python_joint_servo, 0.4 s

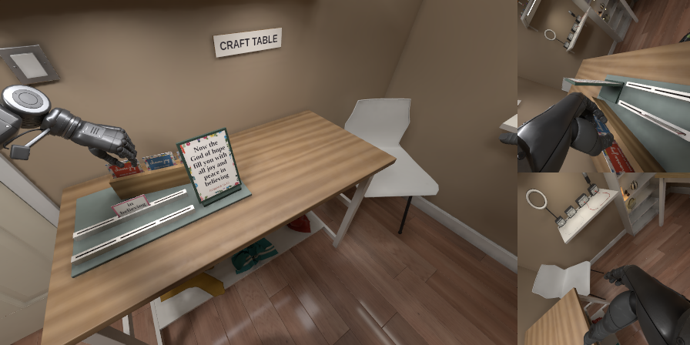R joints 5 123 27 136 -101 75 2, 429 -315 352, 84 25 -47, 4 -91 -42, 96, tips 15 -12 123, 21 106 124, 4 106 125, -13 107 122, -28 104 102. L joints 94 80 -81 74 124 -78 -87, 474 494 168, 26 4 -97, -26 96 -3, 10, tips 15 -29 124, 15 -65 126, 6 -43 74, -10 -40 66, -21 -39 60. Torso joints 242. Base. Camera 119 20 537, 72 17 -67, 22 -98 -2
right.servo_j([0.085, 2.151, 0.466, 2.381, -1.759, 1.317, 0.039])
right.gripper.move(0.096)
right.move_thumb(0.015, -0.012, 0.123)
right.move_index(0.021, 0.106, 0.124)
right.move_middle(0.004, 0.106, 0.125)
right.move_ring(-0.013, 0.107, 0.122)
right.move_little(-0.028, 0.104, 0.102)
left.servo_j([1.639, 1.389, -1.419, 1.300, 2.163, -1.356, -1.511])
left.gripper.move(0.010)
left.move_thumb(0.015, -0.029, 0.124)
left.move_index(0.015, -0.065, 0.126)
left.move_middle(0.006, -0.043, 0.074)
left.move_ring(-0.010, -0.040, 0.066)
left.move_little(-0.021, -0.039, 0.060)
torso.move(0.242)
base.move(0.000, 0.000, 0.000)

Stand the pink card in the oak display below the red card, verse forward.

left.servo_j([1.595, 1.438, -1.403, 1.371, 2.174, -1.410, -1.811])
